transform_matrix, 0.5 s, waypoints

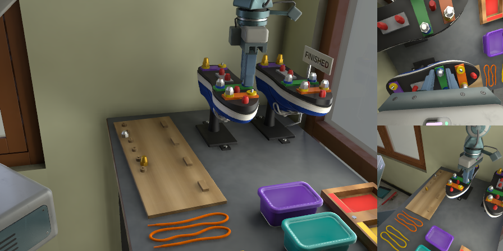R 651 -205 952, 1 -1 -100, -80 -60 0, 27. Base. Camera -107 -527 1229, 76 47 -44, 54 -84 3
matrix: 0.596 -0.803 0.012 0.651 -0.803 -0.596 -0.013 -0.205 0.018 -0.002 -1.000 0.952; gripper: 0.027
base: 0.000 0.000 0.000

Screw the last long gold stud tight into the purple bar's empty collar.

matrix: 0.629 -0.777 0.012 0.648 -0.777 -0.629 -0.012 -0.203 0.017 -0.002 -1.000 0.974
